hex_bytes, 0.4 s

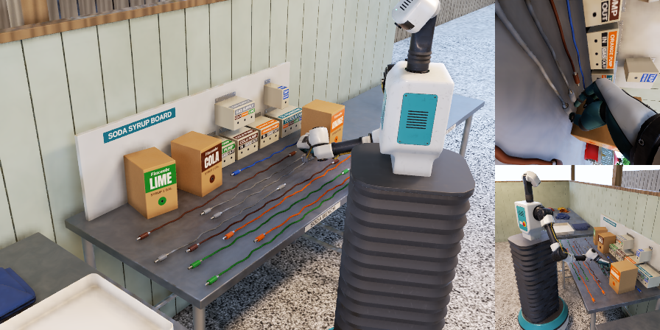R 288 1019 2185, 41 74 53, -77 -3 64, 6, tips 15 32 124, 15 61 125, 6 44 74, -10 40 65, -22 39 59. Base. Camera 1053, 0 44 90, 100 -1 0

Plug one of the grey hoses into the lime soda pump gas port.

828804834800800800E89800800800800800800800800800800800800800800800800800800
